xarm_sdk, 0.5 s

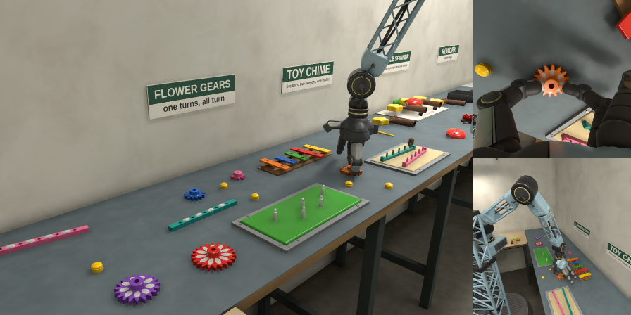R 171 -575 14, -1 -3 -100, -33 -94 4, 35, tips 0 -30 158, 30 125 157, 0 28 160, -30 125 157. Base. Camera 765 534 478, -18 -93 -33, -98 19 0
arm.set_servo_cartesian([171.1, -574.9, 14.4, 177.9, 0.1, -19.2])
arm.set_gripper_position(195)
arm.move_thumb(0.0, -30.0, 157.9)
arm.move_index(30.3, 124.7, 156.9)
arm.move_middle(0.0, 28.3, 159.7)
arm.move_ring(-30.3, 124.7, 156.9)
base.move(0.0, 0.0, 0.0)

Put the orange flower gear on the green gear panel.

arm.set_servo_cartesian([171.1, -574.8, 14.1, 177.9, 0.1, -19.2])
arm.set_gripper_position(131)
arm.move_thumb(0.0, -22.2, 157.9)
arm.move_index(30.3, 125.1, 157.2)
arm.move_middle(0.0, 24.2, 160.1)
arm.move_ring(-30.3, 125.1, 157.2)
